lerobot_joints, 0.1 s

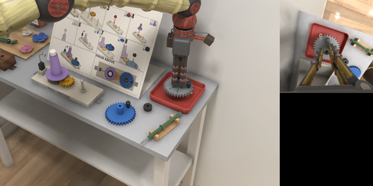R joints 34 65 10 39 0 66 -134, 714 -470 83, 0 0 -100, -99 -17 1, 19. Torso joints 254. Base. Camera -199 -692 873, 68 27 -68, 37 -93 0
{"j1.pos": 34.5, "j2.pos": 65.1, "j3.pos": 9.7, "j4.pos": 39.4, "j5.pos": -0.2, "j6.pos": 65.5, "j7.pos": -134.1, "grip.pos": 15, "t1.pos": 254.1, "forward.pos": 0.0, "left.pos": 0.0, "turn_left.pos": 0.0}

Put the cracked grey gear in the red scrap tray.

{"j1.pos": 34.4, "j2.pos": 67.0, "j3.pos": 10.1, "j4.pos": 38.7, "j5.pos": -0.2, "j6.pos": 64.0, "j7.pos": -134.1, "grip.pos": 7, "t1.pos": 254.0, "forward.pos": -0.1, "left.pos": 0.0, "turn_left.pos": 0.0}
